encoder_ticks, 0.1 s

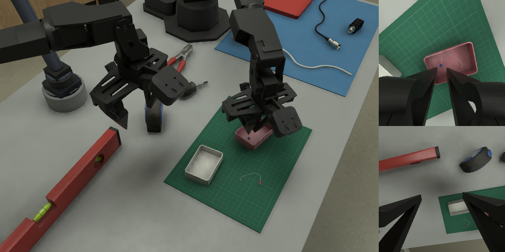R joints 64 28 64 -1 86 65, 283 -25 150, 3 1 -100, 1 100 1, 66. L joints 39 32 79 0 70 9, 439 161 40, -1 0 -100, 50 86 0, 15. Camera 644 -341 660, -39 52 -76, 80 60 0
2775,2366,2780,2032,3031,2786,66,2493,2414,2941,2050,2844,2149,15

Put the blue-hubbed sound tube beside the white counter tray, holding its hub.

2775,2366,2780,2032,3031,2786,66,2493,2424,2952,2052,2820,2151,15
